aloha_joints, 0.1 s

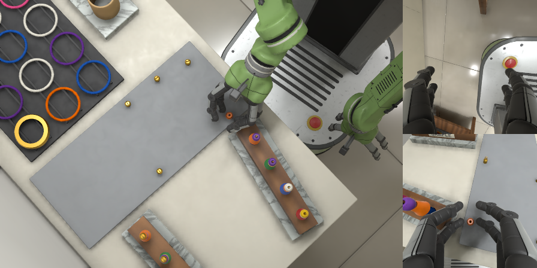R joints -46 -45 38 120 122 100 -79, 375 -56 823, 64 1 -77, 1 -100 0, 22, tips 18 -19 147, 18 19 147, -18 19 147, -18 -19 147. L joints -8 -26 6 59 150 50 -81, 139 239 393, -2 20 -98, 0 -98 -20, 126, tips 18 74 147, 18 -74 147, -18 -74 147, -18 74 147. Torso joints 635. Base. Camera 589 38 2146, -11 -9 -99, -59 81 0
[-0.148, -0.452, 0.100, 1.024, 2.615, 0.866, -1.419, 1.00, 0.018, 0.074, 0.147, 0.018, -0.074, 0.147, -0.018, -0.074, 0.147, -0.018, 0.074, 0.147, -0.804, -0.778, 0.660, 2.089, 2.125, 1.746, -1.384, 0.18, 0.018, -0.019, 0.147, 0.018, 0.019, 0.147, -0.018, 0.019, 0.147, -0.018, -0.019, 0.147, 0.635, 0.000, 0.000, 0.000]

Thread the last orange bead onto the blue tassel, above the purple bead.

[-0.148, -0.452, 0.100, 1.024, 2.615, 0.866, -1.419, 1.00, 0.018, 0.074, 0.147, 0.018, -0.074, 0.147, -0.018, -0.074, 0.147, -0.018, 0.074, 0.147, -0.804, -0.776, 0.640, 2.083, 2.137, 1.718, -1.361, 0.17, 0.018, -0.019, 0.147, 0.018, 0.019, 0.147, -0.018, 0.020, 0.147, -0.018, -0.020, 0.147, 0.635, 0.000, 0.000, 0.000]
